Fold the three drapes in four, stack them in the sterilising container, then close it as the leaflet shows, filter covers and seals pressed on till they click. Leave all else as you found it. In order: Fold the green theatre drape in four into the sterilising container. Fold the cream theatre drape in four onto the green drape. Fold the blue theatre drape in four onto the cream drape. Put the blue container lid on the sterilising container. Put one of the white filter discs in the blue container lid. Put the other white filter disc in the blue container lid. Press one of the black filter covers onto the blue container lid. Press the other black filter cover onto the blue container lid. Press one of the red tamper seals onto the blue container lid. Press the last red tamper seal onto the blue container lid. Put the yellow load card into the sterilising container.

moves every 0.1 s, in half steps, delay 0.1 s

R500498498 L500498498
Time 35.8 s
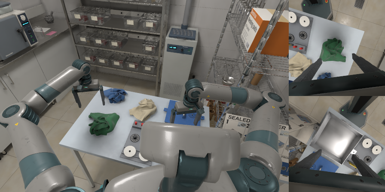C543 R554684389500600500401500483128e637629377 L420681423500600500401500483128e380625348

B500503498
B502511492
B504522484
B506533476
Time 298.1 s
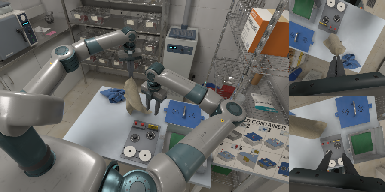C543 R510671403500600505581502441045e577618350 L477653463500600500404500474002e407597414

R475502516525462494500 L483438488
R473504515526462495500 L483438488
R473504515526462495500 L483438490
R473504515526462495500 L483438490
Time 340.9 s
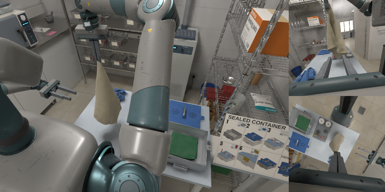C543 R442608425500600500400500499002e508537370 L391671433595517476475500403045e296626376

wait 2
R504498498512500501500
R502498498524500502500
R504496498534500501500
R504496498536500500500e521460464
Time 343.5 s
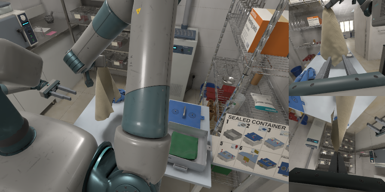C543 R442606427499551586400500498002e504515350 L391671433596517476475500403045e297626376

R502498498
hold
hold
hold
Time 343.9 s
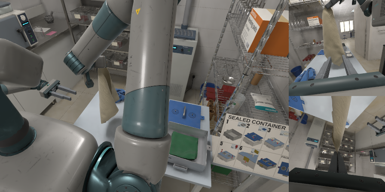C543 R442606427499550587400500499002e504515350 L391671433595517476475500403045e297626376

hold
hold
hold
hold
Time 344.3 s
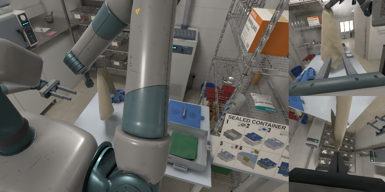C543 R442606427499550587400500499002e504515350 L391671433596517476475500403045e297626376

R502498496
hold
hold
hold
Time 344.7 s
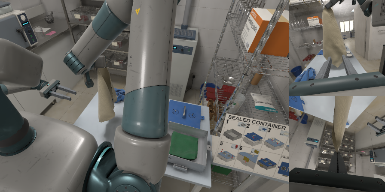C543 R442606427499550587400500499002e504515350 L391671433595517476475500403045e297626376

hold
hold
hold
hold
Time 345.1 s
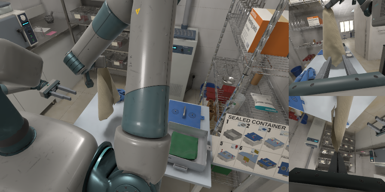C543 R442606427499550587400500499002e504515350 L391671433595517476475500403045e297626376

hold
hold
hold
hold
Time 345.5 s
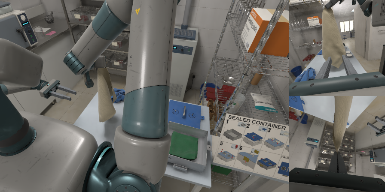C543 R442606427499550587400500499002e504515350 L391671433595517476475500403045e297626376

hold
hold
hold
hold
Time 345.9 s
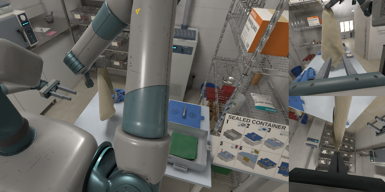C543 R442606427499550587400500499002e504515350 L391671433595517476475500403045e297626376

hold
hold
hold
hold
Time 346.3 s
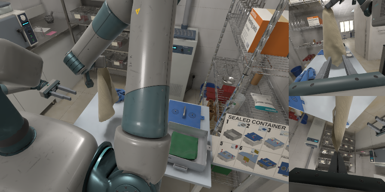C543 R442606427499550587400500499002e504515350 L391671433595517476475500403045e297626376

hold
hold
hold
hold
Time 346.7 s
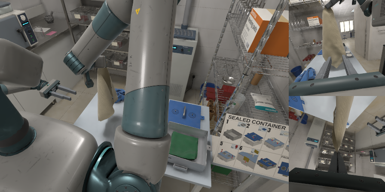C543 R442606427499550587400500499002e504515350 L391671433595517476475500403045e297626376

hold
hold
hold
hold
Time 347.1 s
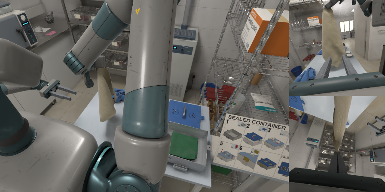C543 R442606427499550587400500499002e504515350 L391671433595517476475500403045e297626376

hold
hold
hold
hold
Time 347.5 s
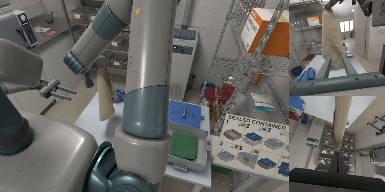C543 R442606427499550587400500499002e504515350 L391671433595517476475500403045e297626376

hold
hold
hold
hold
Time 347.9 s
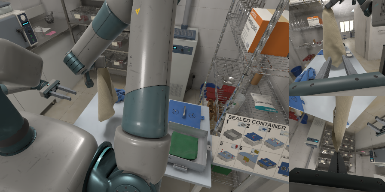C543 R442606427499550587400500499002e504515350 L391671433595517476475500403045e297626376

hold
hold
hold
hold
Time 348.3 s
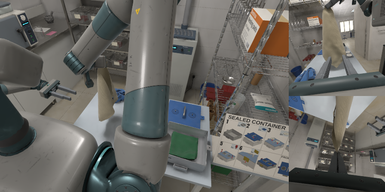C543 R442606427499550587400500499002e504515350 L391671433595517476475500403045e297626376

hold
hold
hold
hold
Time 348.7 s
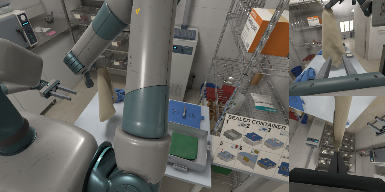C543 R442606427499550587400500499002e504515350 L391671433595517476475500403045e297626376

hold
hold
hold
hold
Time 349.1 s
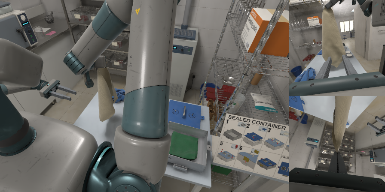C543 R442606427499550587400500499002e504515350 L391671433595517476475500403045e297626376

hold
hold
hold
hold
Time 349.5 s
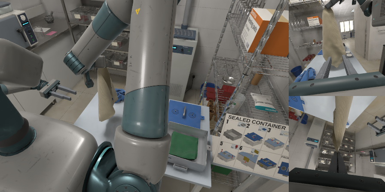C543 R442606427499550587400500499002e504515350 L391671433595517476475500403045e297626376

hold
hold
hold
R500498496501500490500
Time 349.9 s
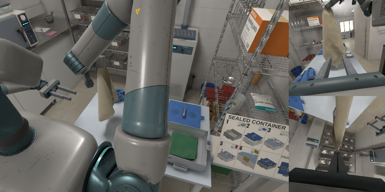C543 R442606427499550587400500499002e504515350 L391671433595517476475500403045e297626376

R498498498500500482500
R496498498501500474500
R494498499501500470500
R494498499501502468500
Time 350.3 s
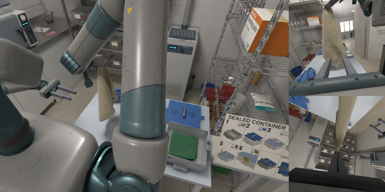C543 R442606427502550587400508498002e499514349 L391671433595517476475500403045e297626376

R494498499501502468500
R494496499501502468500e441502498
R496498498499500468500e459514512
R498498498499500468500e474522525
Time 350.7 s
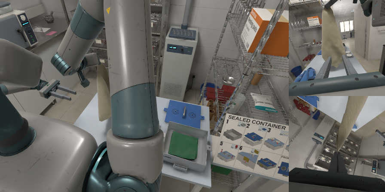C543 R441606427512548587403525499002e488512348 L391671433596517476475500403045e297627376

R502498498501500468500e481526530
R504498498501500468500
R504498496501500468500e474524525
R501498494501500468500e476524526
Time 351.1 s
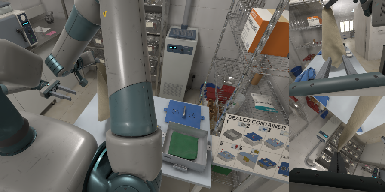C543 R441606428521545587410544499002e485515351 L391671433595517476475500403045e297627376

R502496496501500470500
R502496498501500470500e474526525
R502496496501500470500e478528526
R502498496
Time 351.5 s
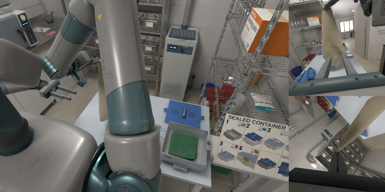C543 R440606428527541587418557499002e481518354 L391671433596517476475500403045e297626376

R504498496501500488500
hold
hold
R502498496
hold
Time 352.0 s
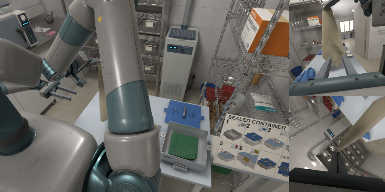C543 R440606427531538587423564499002e479521356 L391671433595517476475500403045e297626376

hold
hold
hold
hold
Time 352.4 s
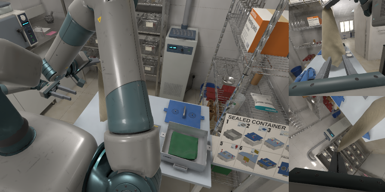C543 R440606427531538587423564499002e479521356 L391671433596517476475500403045e297626376

hold
hold
hold
hold
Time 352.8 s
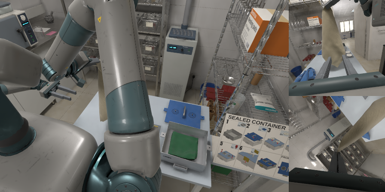C543 R440606427531538587423564499002e479521356 L391671433595517476475500403045e297626376

hold
hold
R504498496501508510500
R503498494502516522500
R501498494503522532500
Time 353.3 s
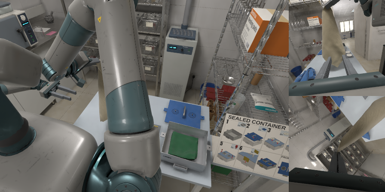C543 R440606427531538587423563500002e479521356 L391671433595517476475500403045e297626376

R501498492503524536500
R501498492505524536500
R501498492505524536500
R501498492505524536500
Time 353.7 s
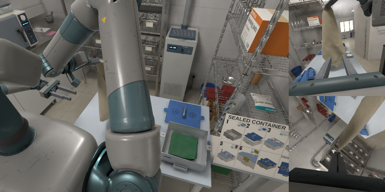C543 R440606427535543583413549511002e481522358 L391671433596517476475500403045e297626376

R501498492504524538500
R501498494504526538500
R501498494503526536500
R502498496503528536500
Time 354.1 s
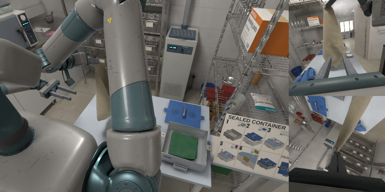C543 R440606426536548580408530524002e484524360 L391671433596517476475500403045e297626376

R504498496503528534500
R504498496503528534500
R502498496503528534500
R502498496503528534500
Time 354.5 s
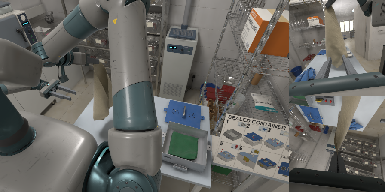C543 R440606426538554575408514537002e486525361 L391671433596517476475500403045e297626376

R502498496503528536500
R502498496503528534500
R502498496503530534500
R504498496503530532500
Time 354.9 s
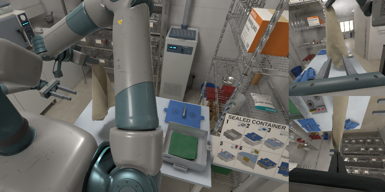C543 R440606426539561569415494552002e489527363 L391671433595517476475500403045e297626376

R502498496503530532500
R502498496501532530500
R502498496501532530500
R502498496501532530500
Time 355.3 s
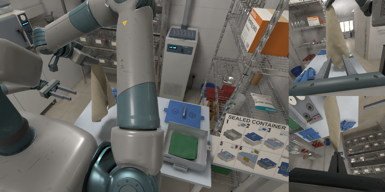C543 R440606426539567564427480566002e491528365 L391671433595517476475500403045e296626376

R502498496503530532500
R502498496503532530500
R502498496501532530500
R502498496501534528500
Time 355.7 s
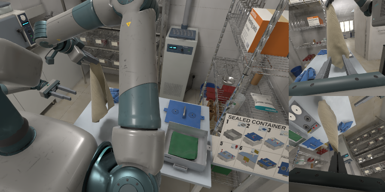C543 R440606426538573558444468577002e493530366 L391671433596517476475500403045e296626376

R502498496501534528500e505508506
R502498496501534528500
R501498494499534528500
R501498494499534528500
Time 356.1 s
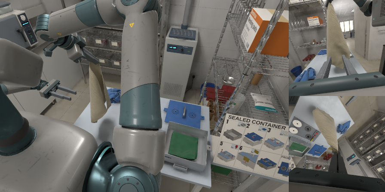C543 R440606426536578551465461585002e495531367 L391671433595517476475500403045e296626376

R502498496499534526500
R502500496499536526500
R502498496498536524500
R502498496498536524500
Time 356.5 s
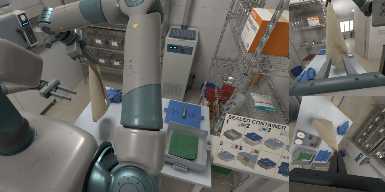C543 R440606425533584543488458590002e497532367 L391671433595517476475500403045e296626376

R502498496498536522500
R501498494498536522500
R502498496496536522500
R502498496496538524500
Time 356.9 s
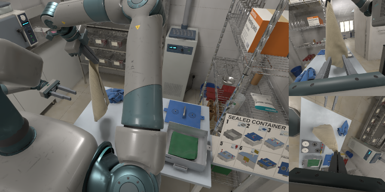C543 R440606425530588536511459591002e498533368 L391671433596517476475500403045e296626376

R502498496496536522500
R502498496498526516500
hold
hold
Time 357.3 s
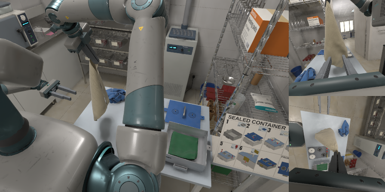C543 R440607425525592529533464587002e501535369 L391671433595517476475500403045e296626376

hold
hold
hold
hold
